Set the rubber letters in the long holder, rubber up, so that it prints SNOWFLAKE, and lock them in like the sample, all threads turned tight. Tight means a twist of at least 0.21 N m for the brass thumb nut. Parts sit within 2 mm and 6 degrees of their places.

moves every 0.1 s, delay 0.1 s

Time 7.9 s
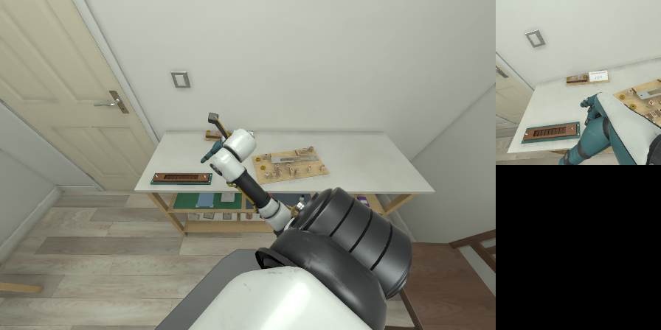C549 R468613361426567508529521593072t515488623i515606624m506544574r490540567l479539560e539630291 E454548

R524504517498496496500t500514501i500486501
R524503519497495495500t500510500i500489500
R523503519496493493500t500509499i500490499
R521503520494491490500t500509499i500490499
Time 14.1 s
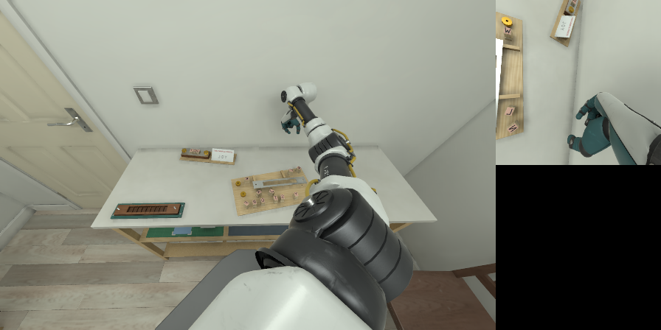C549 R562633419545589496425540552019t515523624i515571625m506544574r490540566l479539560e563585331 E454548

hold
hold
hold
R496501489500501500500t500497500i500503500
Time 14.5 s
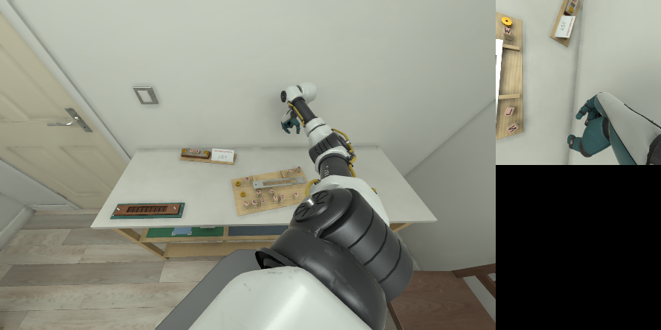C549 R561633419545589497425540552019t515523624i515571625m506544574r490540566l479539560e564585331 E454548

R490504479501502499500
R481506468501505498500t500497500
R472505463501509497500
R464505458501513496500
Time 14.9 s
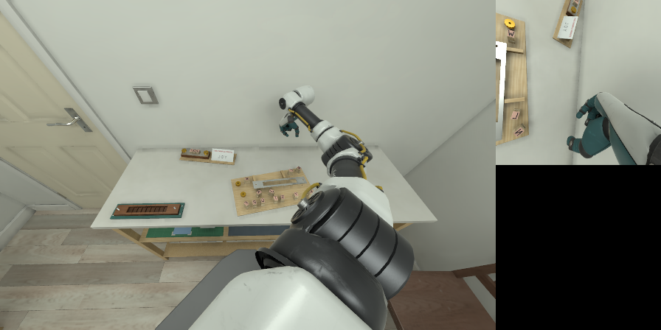C549 R558635413547588496427541554023t515520624i515574625m506544574r490540566l479539560e574583326 E454548

R455504453502518495500
R452503448503522495500
R456502444506525496500
R465502442508527497500
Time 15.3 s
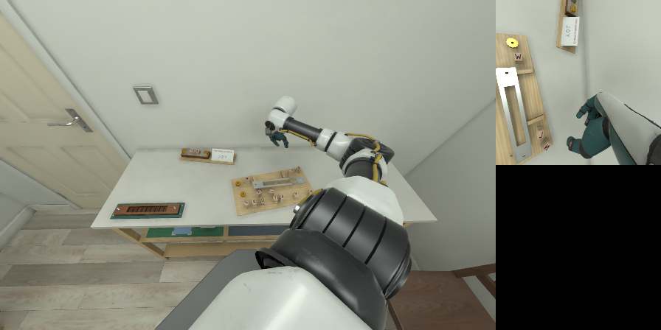C549 R540637393551585487447543573024t515519624i515574625m506544574r490540566l479539560e582584320 E454548

R478504442511526498500
R490506444513523499500
R499507448513519498500
R503509457511513499500e516483493
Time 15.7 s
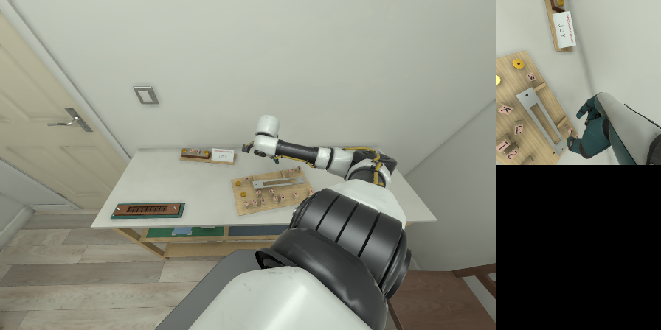C549 R533639374548586484471533590024t515519624i515574625m506544574r490540566l479539560e586584316 E454548

R505511467509510499500e511501486
R508509475508507498500e510503486
R509510476507507499500e507529472
R510511476508506499500e502551455
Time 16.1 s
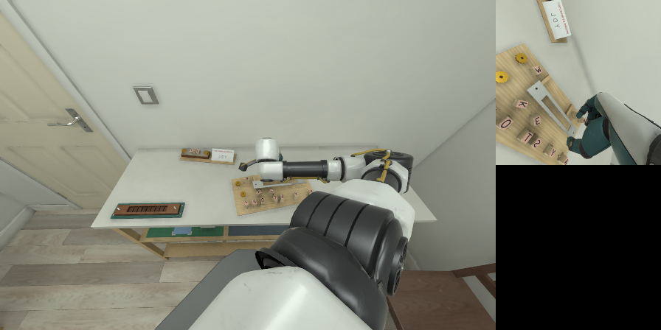C549 R535642360547587490486519597024t515519624i515574625m506544574r490540566l479539560e591583312 E454548

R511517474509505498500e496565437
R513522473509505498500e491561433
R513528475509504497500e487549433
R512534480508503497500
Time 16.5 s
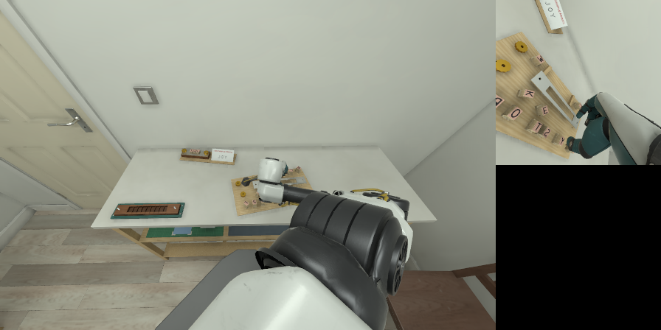C549 R540649351548588496493508599024t515519624i515574625m506544574r490540566l479539560e590604291 E454548

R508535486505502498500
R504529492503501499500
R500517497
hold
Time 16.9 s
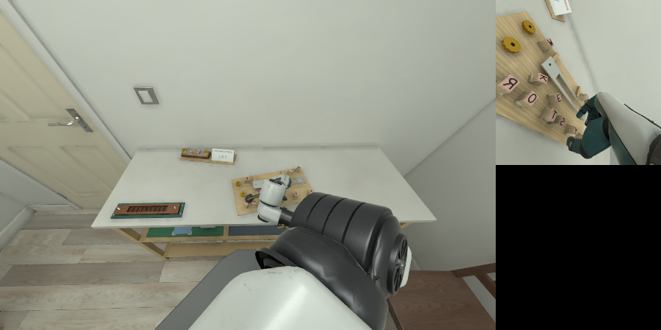C549 R544662345550587502497500600024t515519624i515574625m506544574r490540566l479539560e584617270 E454548

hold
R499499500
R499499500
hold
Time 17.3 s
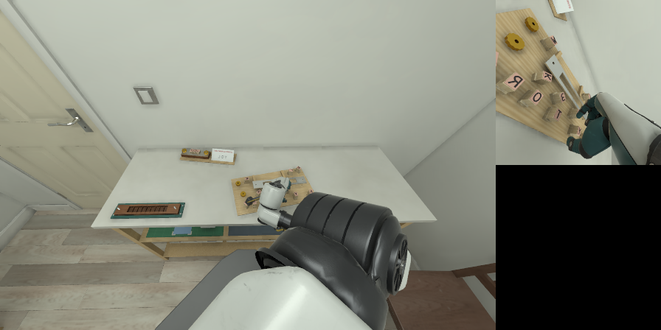C549 R544663345550587502497500600024t515519624i515574625m506544574r490540566l479539560e584617269 E454548

hold
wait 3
R500485500501504502500
R503473500503510505500
R508472500509522510500
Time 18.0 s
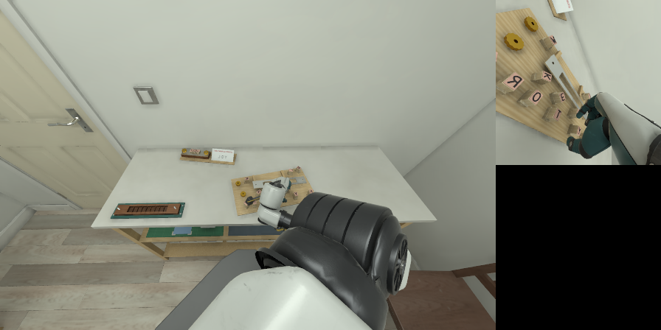C549 R545662345549587501498499600024t515519624i515574625m506544574r490540566l479539560e585616270 E454548

R512482499514533513500
R514491498516537513500
R514496498516533511500
R511498499512523506500
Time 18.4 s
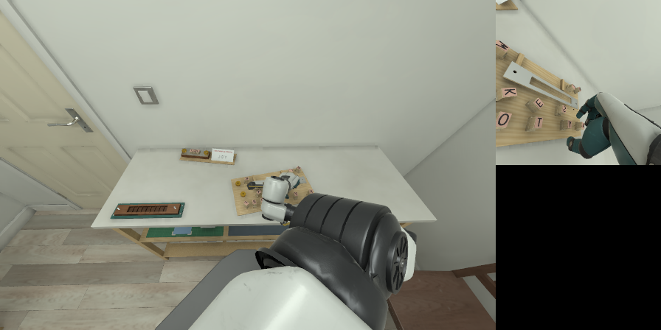C549 R548655344535594500535487593024t515519624i515574625m506544574r490540566l479539560e590610277 E454548

R508497499508514503500
R504497499
R501498500501502500500
R499499500
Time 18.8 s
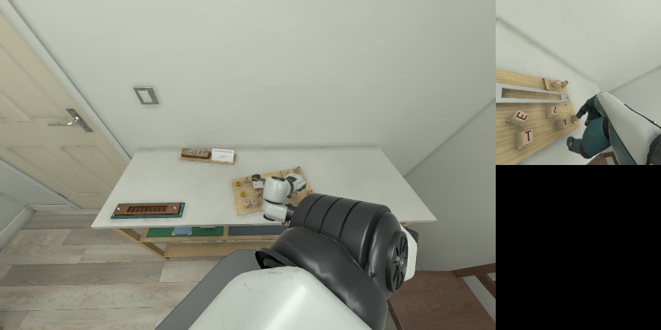C549 R552654344529596505556479580024t515519624i515574625m506544574r490540566l479539560e592608278 E454548

hold
hold
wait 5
R490500504495491498500
R483501509490480495500
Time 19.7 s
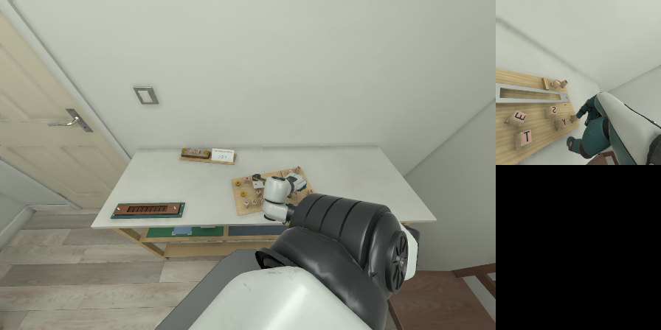C549 R552654344529596504556479580024t515519624i515574625m506544574r490540566l479539560e591608278 E454548

R483502519484466490500
R491504526482459485500
R502511531485462485500
R509520529490472488500
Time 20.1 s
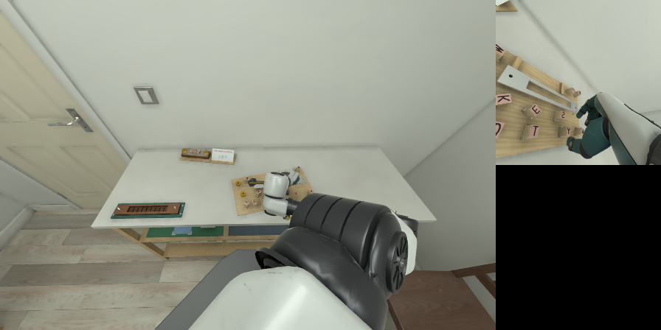C549 R549655352543590501513493599024t515519624i515574625m506544574r490540566l479539560e595600289 E454548

R509523520495484493500
R503519509498493497500
R499510502
hold
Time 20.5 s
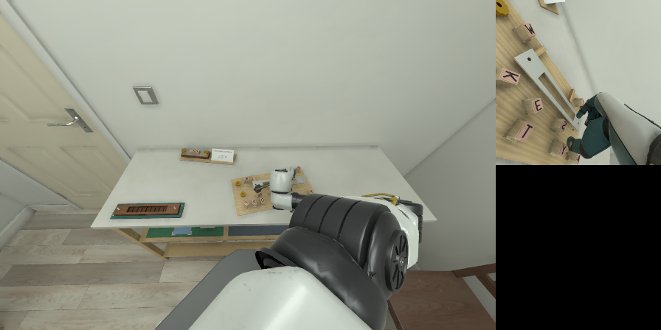C549 R552663359550586503493500600024t515519624i515574625m506544574r490540566l479539560e594601288 E454548

R499499500
hold
hold
hold
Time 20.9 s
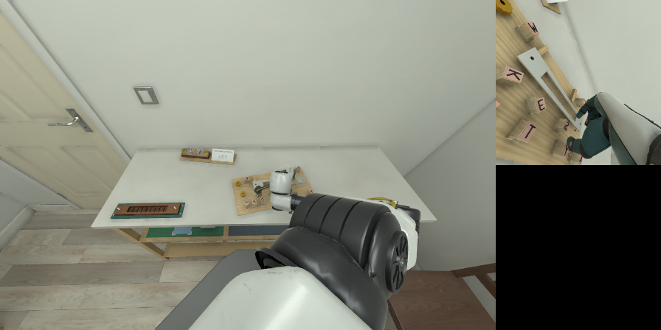C549 R552664359550586504492500600024t515519624i515574625m506544574r490540566l479539560e594602288 E454548

hold
R498499501
R499500502
hold
R499499501
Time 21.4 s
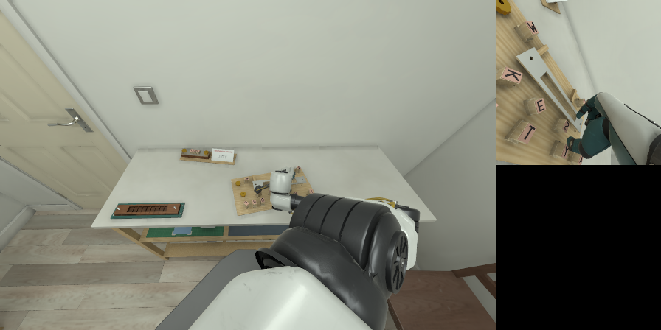C549 R552664360550587504492500600024t515519624i515574625m506544574r490540566l479539560e594602288 E454548

hold
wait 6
R498504499t500506500i500496500
R498509498500501500500
R499513498t500505500i500496500
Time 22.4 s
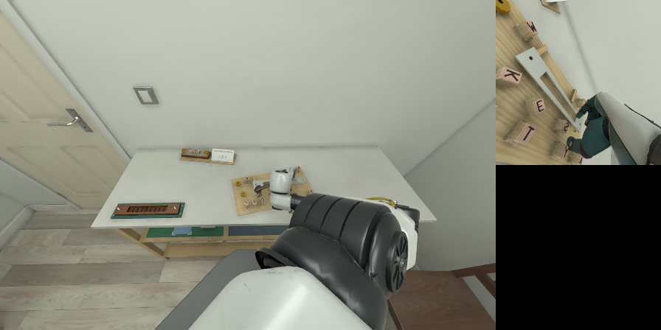C549 R552664360550587504492500600023t515520624i515573625m506544574r490540566l479539560e593603287 E454548

R499513499t500504500i500496500
R499511500t500504500i500496500
R498507499t500504500i500496500
R498503500t500504500i500496500
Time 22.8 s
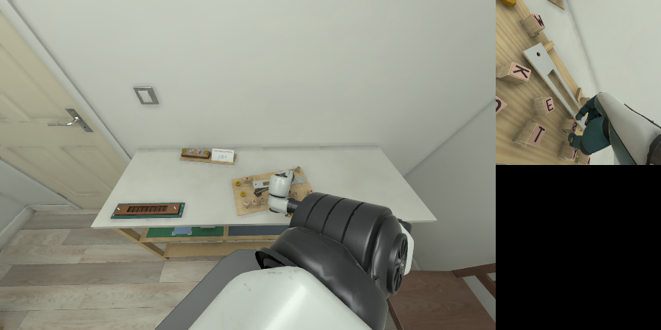C549 R552670359550587503493500600014t515527624i515568625m506544574r490540566l479539560e590609282 E454548

Rt500504500i500496500
R499499500t500504500i500496500
Rt500501500i500499500
Rt501505498i501495498m500500499r500500499l500500499
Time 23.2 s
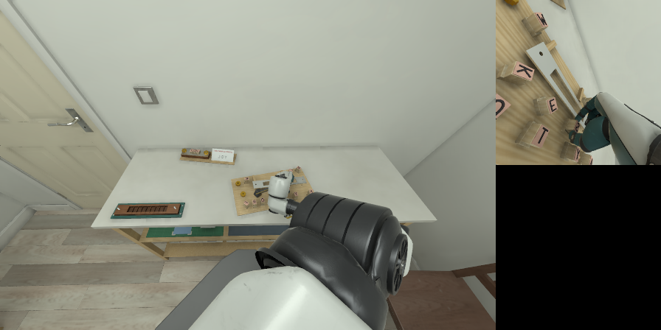C549 R552671359550587503493500600009t515530625i515565626m506544574r490540566l479539560e589610282 E454548

R499496500t501510497i501491497m500500497r500500497l501500497
R499483500t501511497i501489497
R496470501500498500500m500500497r500500497l501500497
R479465504500488500500m500500497r500500497
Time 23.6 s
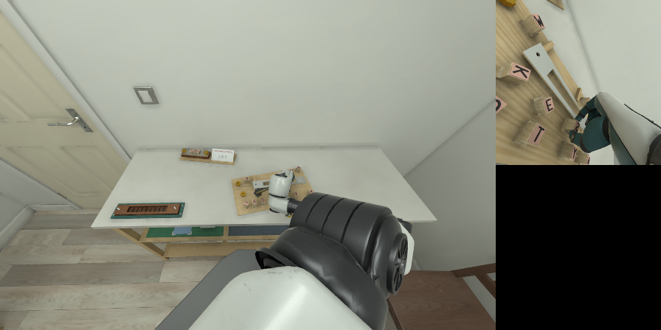C549 R552667359550587504493500600007t515531624i515564625m506544571r490540564l479539557e590608283 E454548

R460470507500477500500m500500497r500500497l500500498
R444479508500467500500m500500497r500500497l500500498
R437486507500462500500
R434492506500459500500m500500497r500501497l500501498
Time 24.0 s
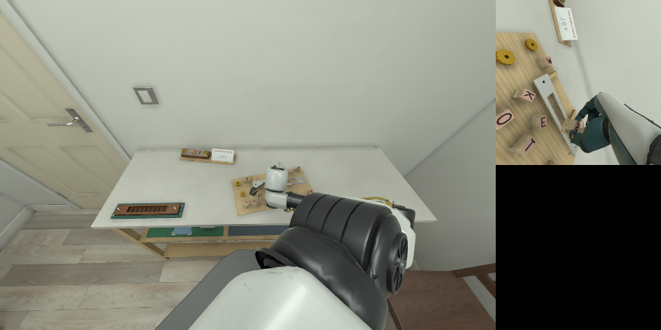C549 R533657362545587522455500589007t515531624i515563625m507544567r490540560l479540554e590607287 E454548

R434495504500459500500
R433496502500458501500m500500497r500501498l500501498
R433497500500458501500
R433497497500458501500
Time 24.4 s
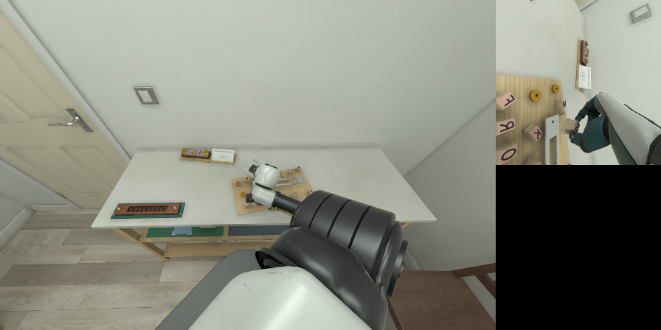C549 R511655364530587540419501559007t515531624i515563625m507544564r490541557l478541552e581616284 E454548

R434498495500458501500m500501499r499501499l500501499
R435498492500458501500
R435499490500458501500
R435500488499458501500t500511497r500502499
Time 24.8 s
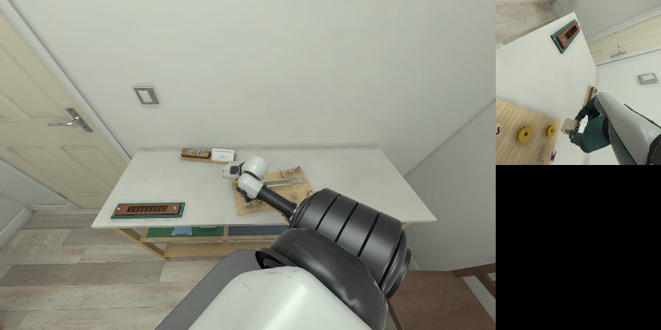C549 R486655362504586550400501507008t515531624i515563625m507545563r490542556l478542551e567624285 E454548

R436500486499459501500
R436500483499459500500
R437501480499459500500
R437501478499459500500
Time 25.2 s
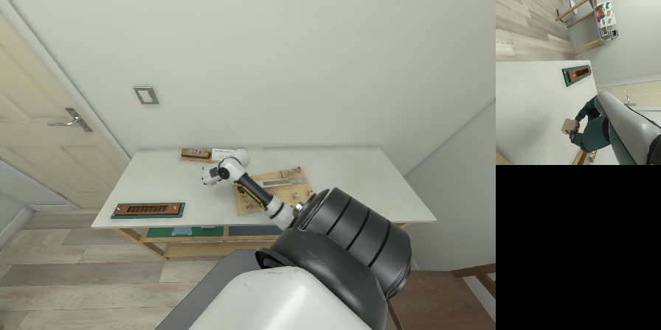C549 R460655356478586545411501454008t514531624i515563625m507545563r490543556l478542551e546630291 E454548

R438501477499460501500
R438501475499461501500
R441501473499462500500
R441502471500462500500
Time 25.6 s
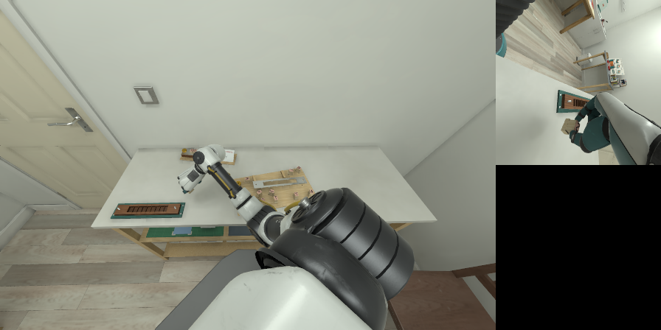C549 R436656347458587527446500416008t514531624i515563625m507545563r490543556l478542551e519628295 E454548

R443503470500463500500
R450504472500468500500
R459504476500474500500
R473506483500482500500
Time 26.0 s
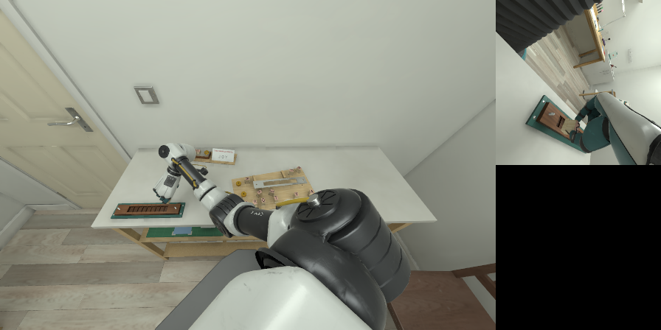C549 R415658335450587505490500400008t514531624i515563625m507545563r490543556l478542551e492616298 E454548

R486507489500490500500
R496505495
hold
R500498499501500500500
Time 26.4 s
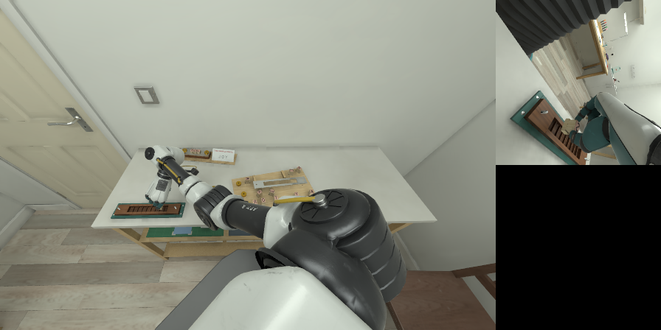C549 R410661332450587498503499400008t514531624i515563625m507545563r490543556l478542551e483607300 E454548

hold
hold
hold
hold
hold
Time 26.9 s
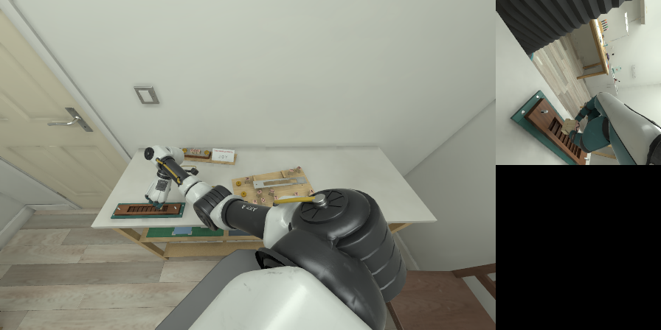C549 R410661332450587498503500400008t514531624i515563625m507545563r490543556l478542551e482607300 E454548

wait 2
R504505501499501499500
R508510503499501498500
R508513502
R504511500
R501507499
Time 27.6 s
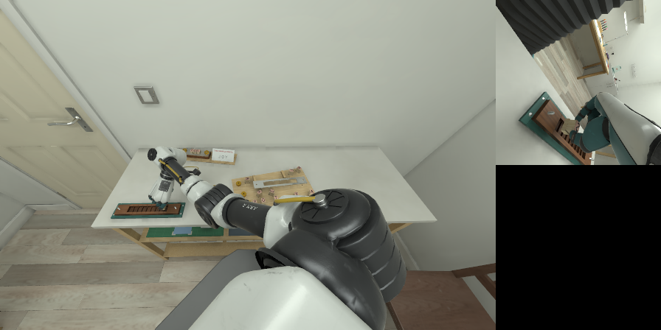C549 R412664333451587498502499400008t514531624i515563625m507545563r490543556l478542551e483607301 E454548

R500502499
Rt502511497
hold
hold
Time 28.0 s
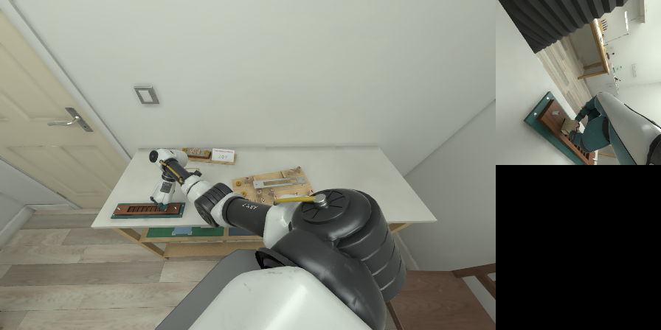C549 R412666333451587498502499400008t515531624i515563625m507545563r490543556l478542551e483607301 E454548

hold
hold
R501498497
hold
hold
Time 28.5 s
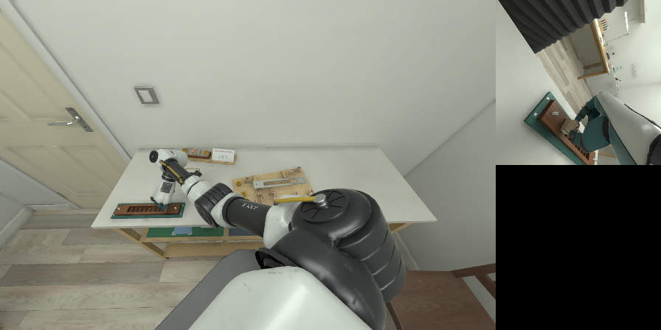C549 R412666333451587498502499400008t515531624i515563625m507545563r490543556l478542551e483607301 E454548

hold
hold
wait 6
R499499500
R499501500
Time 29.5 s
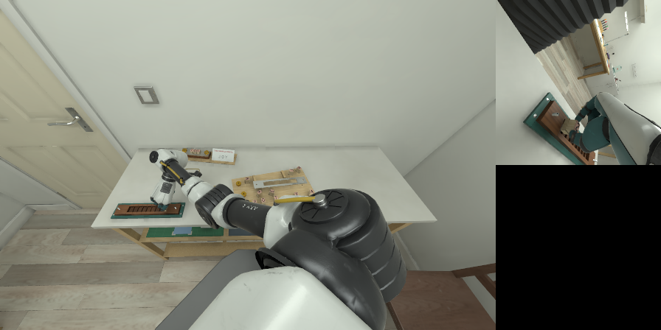C549 R412666332451587498502499400008t515531624i515563625m507545563r490543556l478542551e483607301 E454548

R499502499
R500503498
R500503498
R501504499
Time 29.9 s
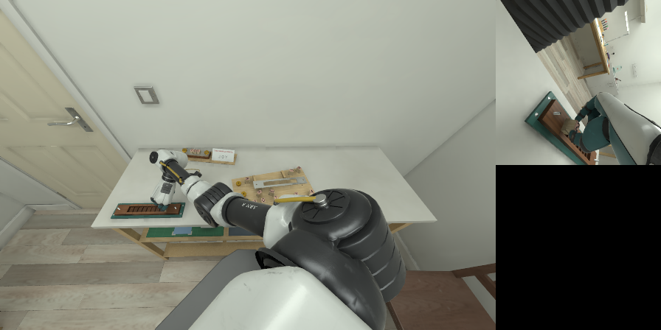C549 R412668333451587498502499400008t515531624i515563625m507545563r490543556l478542551e483606301 E454548

R501504499
R501503499
R500503498
hold
